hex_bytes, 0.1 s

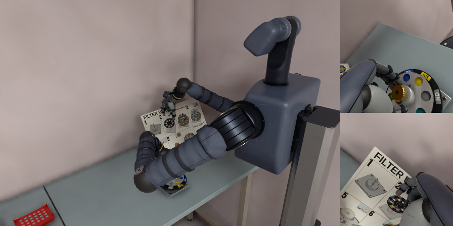R -23 624 1300, 0 100 0, -66 1 75, 40, tips 15 9 124, 15 84 125, 7 43 74, -10 40 66, -22 39 59. L -13 805 1053, 0 100 -1, -95 -1 -32, 32, tips 15 -24 124, 24 -71 126, 6 -70 126, -10 -40 65, -21 -39 57. Camera 891, -1 42 91, 100 3 0

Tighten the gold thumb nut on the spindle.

8008008008008008009618008008008008008008008008008008008008008008008018048047F87FE583A968008008008008008008008008008008008007FC802813
